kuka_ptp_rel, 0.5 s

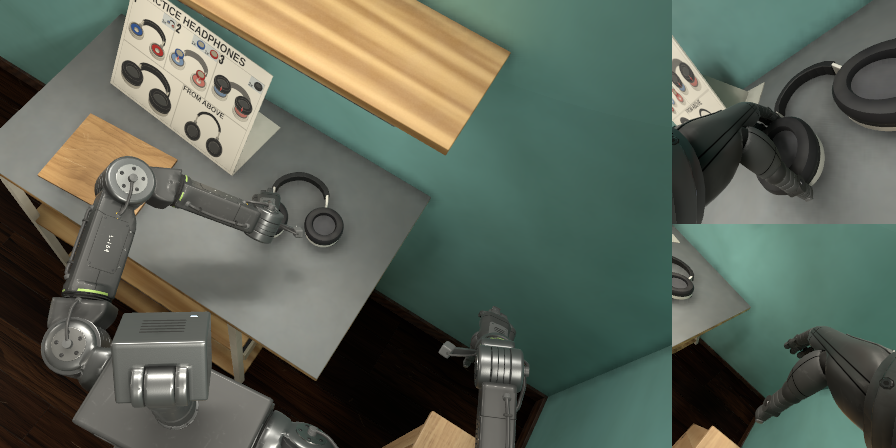R joints 36 114 -16 117 105 -65 21, 401 -415 1188, 0 0 -100, 100 0 0, 81, tips 13 -10 103, 18 89 104, 3 90 105, -11 90 102, -24 88 86. L joints 97 21 -120 97 54 -70 110, 566 84 901, 0 0 -100, -93 -36 0, 81, tips 12 12 102, 18 -90 103, 3 -91 104, -11 -90 102, -23 -86 87. Torso joints 731. Base. Camera -41 -186 2341, 42 8 -91, 41 -90 11

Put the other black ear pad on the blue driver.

R: PTP_REL {A1 -0.66, A2 -0.02, A3 1.26, A4 -0.57, A5 0.41, A6 -0.64, A7 -0.17}
L: PTP_REL {A1 2.36, A2 5.16, A3 -2.64, A4 4.17, A5 -4.00, A6 13.69, A7 -14.54}
L: GRIP(75.2)
SET_torso({t1 -4.4})
